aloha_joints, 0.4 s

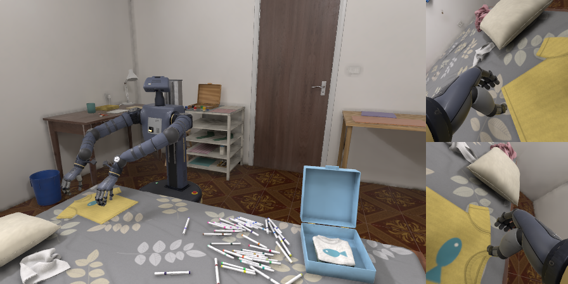R joints 68 30 -81 78 40 -60 58, 677 -149 95, 3 -1 -100, 100 -1 3, 51, tips 15 14 124, 21 80 125, 4 80 125, -12 81 122, -27 83 109. L joints 89 24 -115 77 54 -47 75, 678 118 103, 2 0 -100, -100 1 -2, 52, tips 15 -13 124, 21 -80 126, 4 -80 125, -13 -81 122, -28 -83 109. Torso joints 372. Base. Camera 1508 1233 791, -84 -46 -28, -48 88 0
[1.553, 0.422, -2.003, 1.340, 0.943, -0.821, 1.310, 0.54, 0.015, -0.013, 0.124, 0.021, -0.080, 0.126, 0.004, -0.080, 0.125, -0.013, -0.081, 0.122, -0.028, -0.083, 0.109, 1.187, 0.530, -1.421, 1.361, 0.692, -1.042, 1.016, 0.53, 0.015, 0.014, 0.124, 0.021, 0.080, 0.125, 0.004, 0.080, 0.125, -0.012, 0.081, 0.122, -0.027, 0.083, 0.109, 0.372, 0.000, 0.000, 0.000]

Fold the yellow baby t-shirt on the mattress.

[1.442, 0.351, -2.035, 1.181, 0.919, -0.726, 1.308, 0.54, 0.015, -0.014, 0.125, 0.021, -0.080, 0.126, 0.004, -0.080, 0.125, -0.013, -0.081, 0.122, -0.027, -0.083, 0.109, 1.117, 0.468, -1.440, 1.219, 0.656, -0.942, 1.005, 0.54, 0.015, 0.013, 0.124, 0.021, 0.080, 0.125, 0.004, 0.080, 0.125, -0.012, 0.081, 0.122, -0.027, 0.083, 0.109, 0.373, 0.000, 0.000, 0.000]
